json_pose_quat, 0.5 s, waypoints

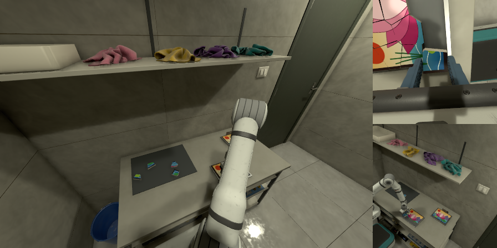R 348 -314 48, 0 0 -100, -100 6 0, 42. Base. Camera 5 114 824, 76 -32 -56, -39 -92 0
{"arm": {"position": [0.348, -0.314, 0.048], "rotation": [0.000, -0.686, 0.728, 0.002], "gripper": 0.042}, "base": [0.000, 0.000, 0.000]}

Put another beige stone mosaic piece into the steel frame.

{"arm": {"position": [0.345, -0.320, 0.047], "rotation": [-0.001, -0.700, 0.714, 0.001], "gripper": 0.037}}
